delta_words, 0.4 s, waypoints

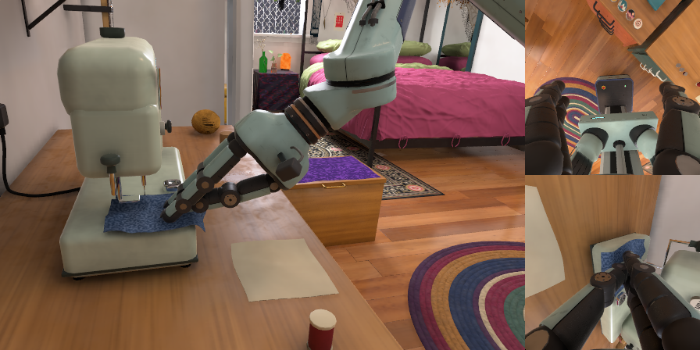R -80 243 481, -73 67 -8, -67 -74 -11, 0, tips 0 24 175, 15 27 192, -15 26 192. L 438 -52 -67, 0 100 0, -87 0 50, 152, tips 0 92 177, 15 -91 178, -15 -91 178. Camera 320, 1 36 93, 100 -4 0

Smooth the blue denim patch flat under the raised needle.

R left 8 down 2 near 4 cw 1 tipright 1t500522485i500468492m500471493 L left 1 tipaway 0
